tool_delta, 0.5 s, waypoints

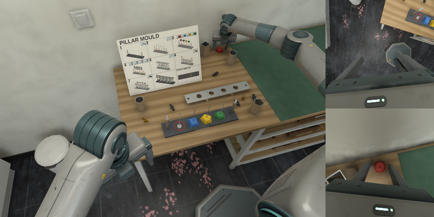R 320 878 1034, 4 93 37, 99 0 -12, 67. L -121 567 155, 0 100 0, 79 0 62, 128. Base. Camera 897, -4 83 55, 100 5 0

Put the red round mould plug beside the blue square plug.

R499501501499500500460 L500499500500500500500 B500501500
